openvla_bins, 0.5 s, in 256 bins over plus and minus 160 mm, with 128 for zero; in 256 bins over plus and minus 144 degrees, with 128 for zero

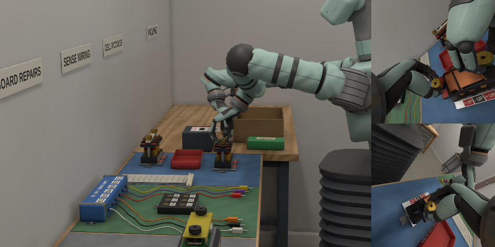R 137 32 2155, 2 98 20, 25 19 -95, 21, tips 13 22 104, 20 56 105, 5 56 105. L 122 53 2053, 2 98 22, 99 -5 14, 22, tips 12 -21 105, 20 -55 105, 6 -56 105. Base. Camera 588, -2 -98 -21

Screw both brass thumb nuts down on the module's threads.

128 128 129 129 146 132 8 129 137 125 127 122 127 128 123 127 129 128 128 128 146 132 10 129 116 123 127 134 126 127 135 126 128 128 128
